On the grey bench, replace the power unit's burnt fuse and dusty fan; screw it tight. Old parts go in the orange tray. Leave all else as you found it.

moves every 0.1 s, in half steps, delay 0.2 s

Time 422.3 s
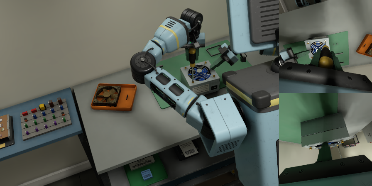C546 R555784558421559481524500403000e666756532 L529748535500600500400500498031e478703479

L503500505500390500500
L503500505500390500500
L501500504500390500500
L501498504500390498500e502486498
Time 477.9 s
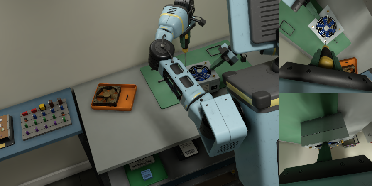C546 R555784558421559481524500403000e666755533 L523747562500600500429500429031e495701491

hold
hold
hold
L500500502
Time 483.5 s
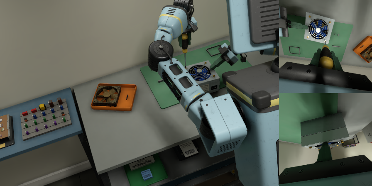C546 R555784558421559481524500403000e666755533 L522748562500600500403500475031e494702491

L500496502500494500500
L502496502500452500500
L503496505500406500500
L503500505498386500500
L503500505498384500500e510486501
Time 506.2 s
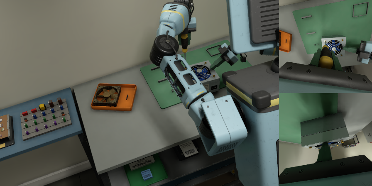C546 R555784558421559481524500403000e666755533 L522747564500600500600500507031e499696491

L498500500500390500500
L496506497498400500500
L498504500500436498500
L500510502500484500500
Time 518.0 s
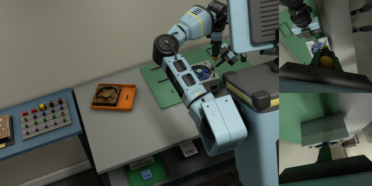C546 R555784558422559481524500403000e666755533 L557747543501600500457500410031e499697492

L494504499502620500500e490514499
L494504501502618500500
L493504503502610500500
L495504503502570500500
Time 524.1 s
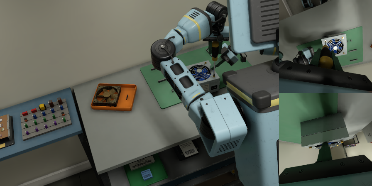C546 R555784558421559481524500403000e666755533 L556747542500600500402500518031e497703493

L502496502500452500500e504484499
L504496503502408502500
L506496503502386502500
L503502505500382498500
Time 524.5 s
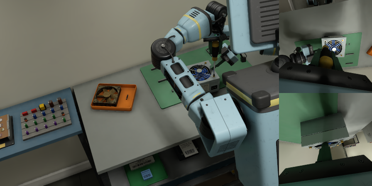C546 R555784558422559481524500403000e666755533 L556747542500600500400500493031e498701493

L503502507498384498500e505482497
L503502507498384498500
L503502507500382500500
L501500506500382500500
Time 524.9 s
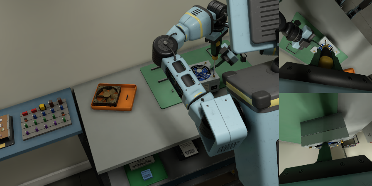C546 R555784558421559481524500403000e666755533 L557747543500600500442500419031e499698492

L499500508500382500500
L497500508500382500500e509476495
L495500507500382500500
L495500505502384500500
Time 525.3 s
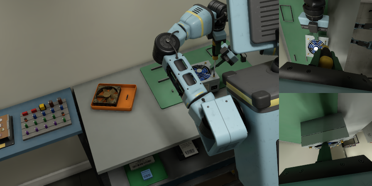C546 R555784558421559481524500403000e666755533 L557747544500600500537500407031e501693492

L495500505500384500500
L493500505500382500500
L493502503500382502500e507474491
L494502501500382502500
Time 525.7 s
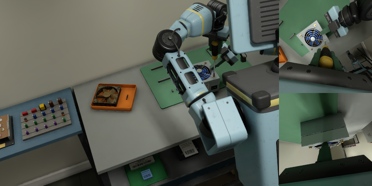C546 R555784558421559481524500403000e666755533 L556747545501600500591500459031e502690491

L494500501500382502500
L494502499500384500500e508474489
L496500497502382500500
L496500497500382500500
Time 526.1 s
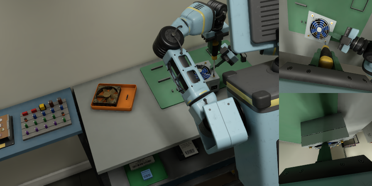C546 R555784558421559481524500403000e666755533 L555747545500600500584500554031e503684488

L498500498500382500500
L498502498500392500500e518470488
L498506498500432500500
L498510502500482502500
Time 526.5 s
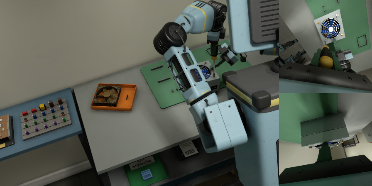C546 R555784558421559481524500403000e666755533 L554747544500600500514500599031e506678486

L499508506500546502500
L499508508500594500500
L499508508500616500500
L501508506502618500500
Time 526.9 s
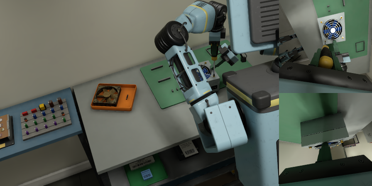C546 R555784558421559481524500403000e666755533 L554747544500600500527500596031e506678486

L501508506502620500500e489524508
L501508506500620500500
L503508505500620500500
L503506505502620500500
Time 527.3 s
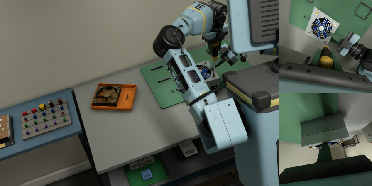C546 R555784558422559481524500403000e666755533 L555747545500600500591500541031e503684488

L504506503502620500500
L502506502502620500500e493522507
L502506500502620500500
L502506500502622500500
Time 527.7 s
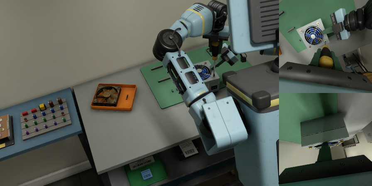C546 R555784558421559481524500403000e666755533 L556747545500600500590500456031e502690491

L500506500502620500500e493520505
L498506498502618500500
L498506498502620500500
L498506498502620502500
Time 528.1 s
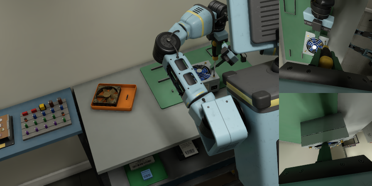C546 R555784558421559481524500403000e666755533 L557747543500600500511500401031e500695492

L496506499500622500500e492516501
L494506499500622500500
L494506499502620500500
L494506499502618500500
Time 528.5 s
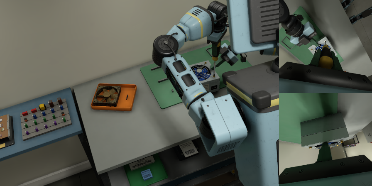C546 R555784558421559481524500403000e666755533 L557747543500600500438500421031e499697492

L494506501500620500500e490516499
L493506503500612500500
L495506503500572500500
hold
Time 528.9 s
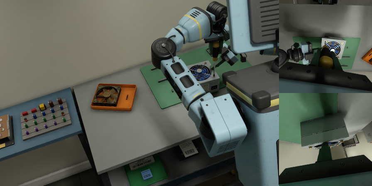C546 R555784558421559481524500403000e666755533 L556748542500600500400500497031e498701493

L497506504500506500500
hold
hold
L498500502
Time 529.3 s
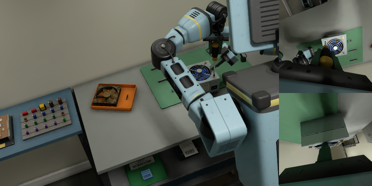C546 R555784558421559481524500403000e666755533 L556748542500600500402500518031e498702493

L498496502502492500500
L500494502500452500500
L503496505500408500500
L505500505500388500500e508482499
L505500505500384500500
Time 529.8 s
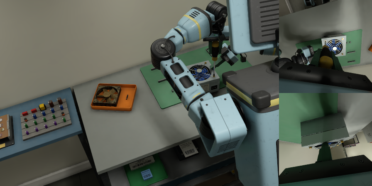C546 R555784558421559481524500403000e666755533 L556747542500600500400500502031e498701493

L503500505500382498500
L501502504500382498500e504482499
L501502506498384500500
L501502506498382500500
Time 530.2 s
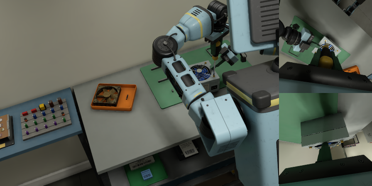C546 R555784558421559481524500403000e666755533 L557747543500600501434500425031e499698492

L501500508500382500500
L497500508500382500500e509476495
L495500507500382500500
L495500505500384500500
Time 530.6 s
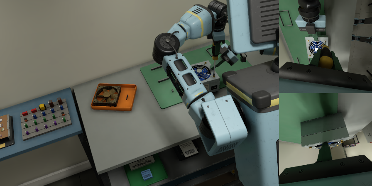C546 R555784558421559481524500403000e666755533 L557747544500600500526500404031e501693492

L495500505502382500500
L495500503500382500500
L493500503500382500500e509474493
L494500501500382500500
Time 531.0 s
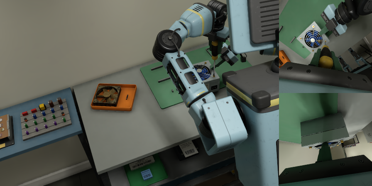C546 R555784558421559481524500403000e666755533 L556747545500600500591500459031e502689490

L494500501500382502500
L496502499500384500500
L496502497500382500500e508472487
L496500497500384500500
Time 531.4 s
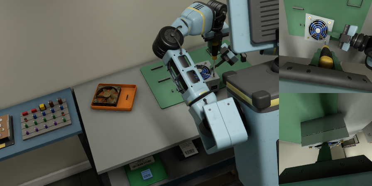C546 R555784558421559481524500403000e666755533 L555747545500600501594500535031e503685489

L496500497500382500500
L498502498500390500500e516470488
L498506498500430500500
L500510502500484500500
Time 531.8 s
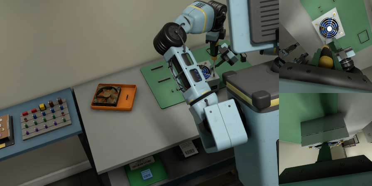C546 R555784558421559481524500403000e666755533 L554747544500600500522500597031e506678486

L499510506500546500500
L499508508500594500500
L499508508500616500500
L501506506502620500500
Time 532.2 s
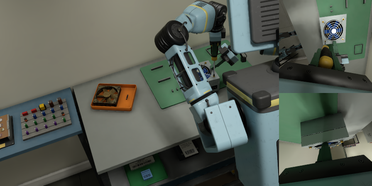C546 R555784558421559481524500403000e666755533 L554747544500600500527500596031e505680487

L501506506502620500500e490526511
L503506507500618500500
L503506505500620500500
L504506503502622500500
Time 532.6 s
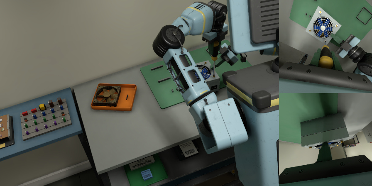C546 R555784558421559481524500403000e666755533 L555747545500600500591500542031e503686489

L502506502502622500500e493522507
L502506502502620500500
L502506500502618500500
L502506500502620502500
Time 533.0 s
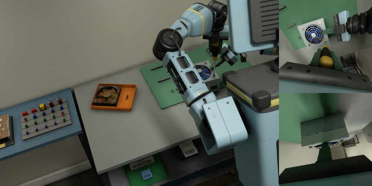C546 R555784558421559481524500403000e666755533 L556748545500600500594500465031e502689490

L500506500502620500500e497518508
L498506498502618500500
L498506498502620500500
L498506500502620500500
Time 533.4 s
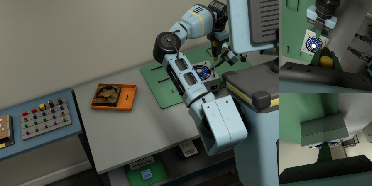C546 R555784558421559481524500403000e666755533 L557748544500600500533500406031e501694492

L496506499500620500500e493518503
L496506499502622500500
L494506499502620500500
L494506499502620500500
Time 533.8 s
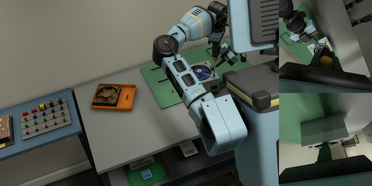C546 R555784558421559481524500403000e666755533 L557748543500600500448500415031e499697492

L492506501500620500500e494514501
L492506503500612500500e492512499
L493506503500570500500
L498506502502528502500
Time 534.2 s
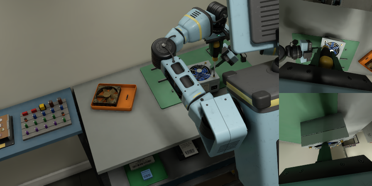C546 R555784558421559481524500403000e666755533 L556748542500600500400500497031e498701493

hold
L497506504500502500500
hold
hold
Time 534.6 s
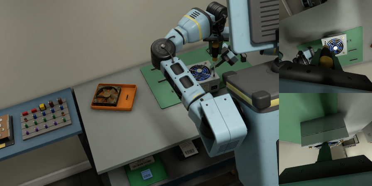C546 R555784558421559481524500403000e666755533 L556748542500600500402499518031e497702493

L498500502
L500496502500492500500
L501496504500452500500
L504496503500408500500
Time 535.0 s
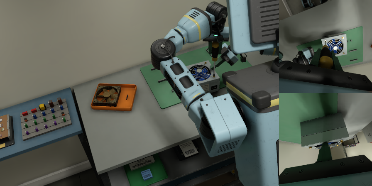C546 R555784558421559481524500403000e666755533 L555748542500600500401500517031e497702493

L503498505500386500500e505482497
L505500505500382500500
L503502505498382500500
L503502507498382500500e506482499
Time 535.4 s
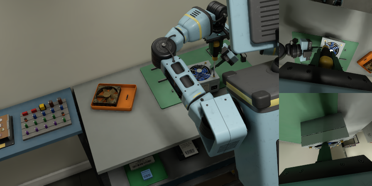C546 R555784558421559481524500403000e666755533 L556747542500600500408500461031e498699492

L501500506500382500500
L501500506502382500500
L499500508502384500500
L499500508500382498500e507478495
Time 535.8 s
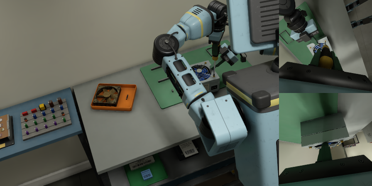C546 R555784558421559481524500403000e666755533 L557747543500600500472500404031e500696492

L497500508500382500500
L495500505500384500500
L495500505500382500500
L493500505500384500500e507476493
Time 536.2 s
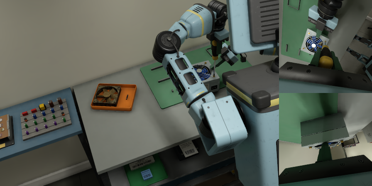C546 R555784558421559481524500403000e666755533 L557747544500600500556500417031e501692491

L493500503500384500500
L494500501500384500500
L494502499500382500500
L494502499500382502500e512472490
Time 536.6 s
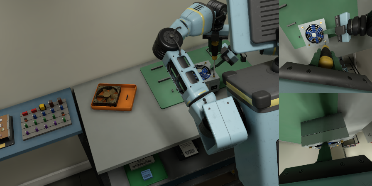C546 R555784558422559481524500403000e666755533 L556747545500600500600500491031e502687490

L496500497500382502500
L496500497500382500500
L496500497500382500500
L498502498498390500500e518470488
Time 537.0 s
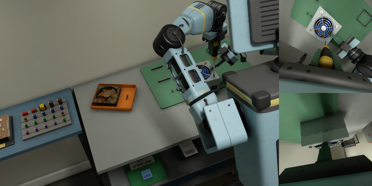C546 R555784558421559481524500403000e666755533 L555747544500600500570500572031e504682487

L498506500500432500500
L500510502500484502500
L499510504500546502500
L499508506500594500500
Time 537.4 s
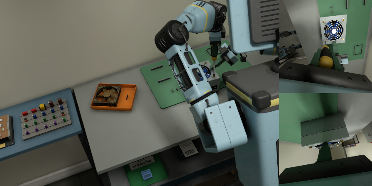C546 R555784558421559481524500403000e666755533 L554747543500600500504500600031e507677485

L499508508500614500500
L501508508500620500500
L501508506500620500500e488528510
L501508504502620500500e492524511
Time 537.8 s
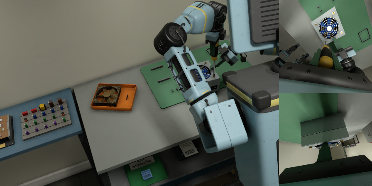C546 R555784558421559481524500403000e666755533 L555748544500600500564500576031e504683488

L503508505502620500500e491526509
L503508505500622500500e492530511
L504508503500620500500e493526509
L502508500502620500500e493524509
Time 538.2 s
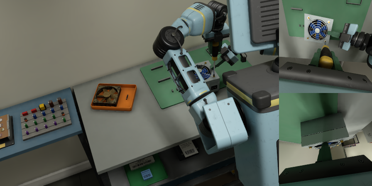C546 R555784558421559481524500403000e666755533 L556748545500600500600500498031e503688490

L502508500502620500500e493522507
L502508500502620500500
L500506498502620500500
L498506498500620500500
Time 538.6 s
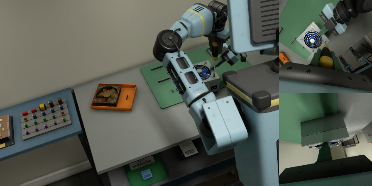C546 R555784558421559481524500403000e666755533 L557748544500600500562500421031e501692491

L498506500500622500500
L498506498502620500500e492518503
L496506497502620500500
L494506499502620500500
